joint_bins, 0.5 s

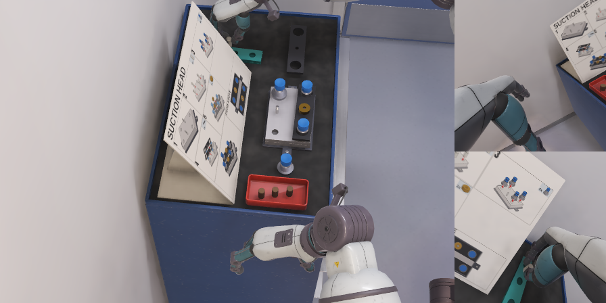R joints -3 116 41 82 101 -53 14, 833 -580 1041, 3 -1 -100, 100 -4 3, 5, tips 22 45 153, 34 70 155, 9 72 154. L joints 146 47 -74 116 80 -97 67, 683 124 1140, 0 0 -100, -100 0 0, 119, tips 22 14 152, 30 -130 154, 6 -130 154. Torso joints 269. Base. Camera 709 729 2489, 6 -54 -84, -100 -8 -2

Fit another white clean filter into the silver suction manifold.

180 86 124 191 93 84 159 0 128 128 128 128 128 128 128 128 128 128 128 128 127 128 128 127 255 128 128 128 128 128 128 128 128 128 127 128 128 128
